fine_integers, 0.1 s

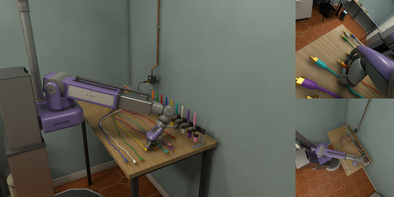R 434 -403 -3, 5 0 -100, -100 1 -5, 5, tips 17 31 104, 18 65 104, 6 36 87, -9 32 78, -18 32 70. Base. Camera -190 -1332 742, 49 79 -36, 85 -53 0
43426,-40268,-339,-21916,22042,-528,501,1734,3053,10436,1806,6468,10395,649,3639,8696,-902,3188,7849,-1816,3232,7035,0,0,0

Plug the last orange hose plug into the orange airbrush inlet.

43508,-40432,-672,-21894,22010,-547,0,1707,3484,10426,1802,6099,10496,643,3678,8659,-914,3174,7769,-1764,3264,7084,22,5,1
